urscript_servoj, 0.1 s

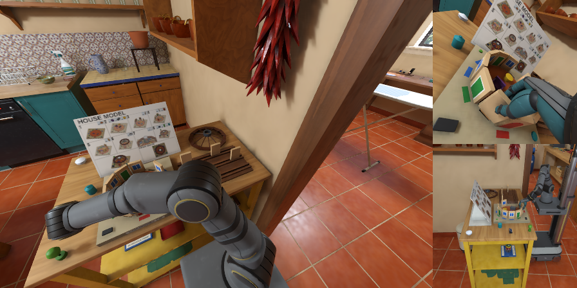R joints -35 25 29 94 -55 71 110, 388 334 91, 4 2 -100, 91 -42 3, 7, tips 13 32 105, 18 53 106, 3 51 106. Torso joints 472. Base. Camera 16 123 613, 68 -33 -65, -43 -90 0
servoj([-0.6177, 0.4297, 0.5070, 1.6444, -0.9538, 1.2314, 1.9201])
rq_move(233)
set_thumb([0.013, 0.032, 0.105])
set_index([0.018, 0.053, 0.106])
set_middle([0.003, 0.051, 0.106])
set_torso([0.472])
set_base([0.000, 0.000, 0.0000])

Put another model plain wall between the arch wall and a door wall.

servoj([-0.6220, 0.4431, 0.5001, 1.6614, -0.9674, 1.2117, 1.9437])
rq_move(255)
set_thumb([0.012, 0.046, 0.100])
set_index([0.018, 0.046, 0.105])
set_middle([0.003, 0.044, 0.102])
